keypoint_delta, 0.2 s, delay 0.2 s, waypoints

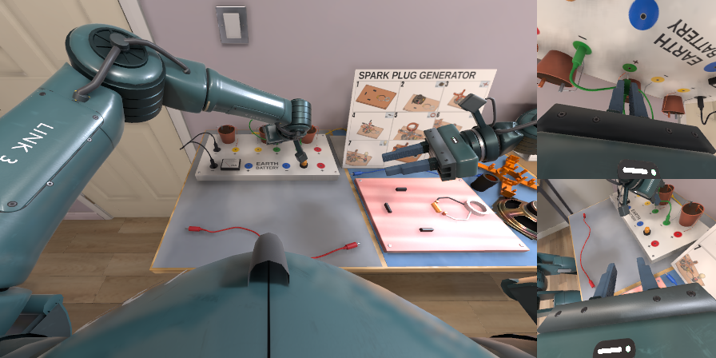R 278 284 297, -80 56 22, 26 -1 97, 36. L 31 368 496, -16 76 63, -96 2 -27, 11. Base. Head 0 49. Camera 441, 0 75 66, 100 0 0

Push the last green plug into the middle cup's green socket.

R500500501500500498499500498 L504517489503483519483484514 B500500500 E500499
